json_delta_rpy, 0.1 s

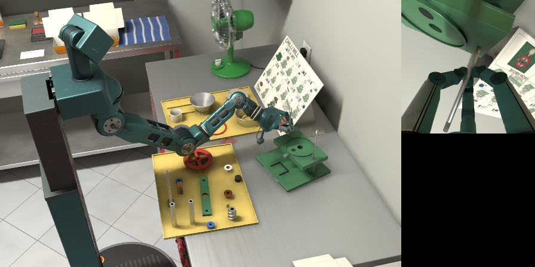R 779 -19 143, 85 -2 -53, 6 100 5, 0, tips 0 -8 153, 8 5 153, -3 2 151. Base. Camera -2 -1308 1356, 23 73 -64, 94 -33 -4

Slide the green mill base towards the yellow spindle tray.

{"arm": {"position": {"x": -2.0, "y": 0.0, "z": -0.1}, "grip": 0.26}}
